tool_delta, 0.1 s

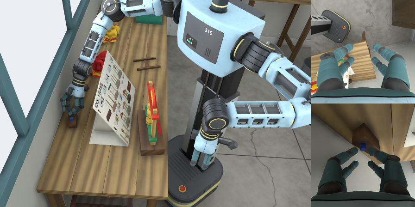R -341 1024 930, -29 82 -50, 86 0 -51, 21, tips 19 -19 131, 19 19 131, -19 19 131, -19 -19 131. L 207 790 534, 0 100 2, -32 2 -95, 43, tips 19 30 131, 19 -30 131, -19 -30 131, -19 30 131. Base. Camera 1098, 5 71 70, 100 -7 0

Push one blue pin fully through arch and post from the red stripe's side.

R503500506500500500499t500500500i500500500m500500500r500501500 L500500500500500500501i500500500m500499500r500500500 B500500500
